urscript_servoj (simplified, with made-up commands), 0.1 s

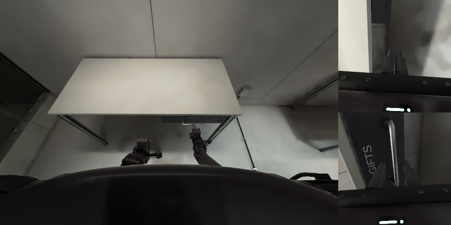R joints 1 10 -35 48 27 10 -59, 507 -195 793, 89 -1 -45, -45 0 -89, 36. L joints -34 31 -40 127 36 -43 -78, 323 112 994, 63 -12 -76, -77 0 -64, 3. Torso joints 945. Base. Head 0 58. Camera 121 0 1641, 53 0 -85, 0 -100 0
right: servoj([0.0163, 0.1718, -0.6080, 0.8459, 0.4700, 0.1692, -1.0374])
right: rq_move(172)
left: servoj([-0.5940, 0.5357, -0.7013, 2.2246, 0.6198, -0.7465, -1.3610])
left: rq_move(247)
set_torso([0.945])
set_base([0.000, 0.000, 0.0000])
set_head([-0.0002, 1.0135])

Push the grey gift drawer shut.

right: servoj([-0.0749, 0.2332, -0.6183, 1.0164, 0.4801, 0.0865, -1.0533])
left: servoj([-0.5932, 0.5349, -0.7012, 2.2239, 0.6196, -0.7471, -1.3612])
left: rq_move(239)
set_base([0.000, 0.000, 0.0003])
set_head([-0.0002, 1.0123])
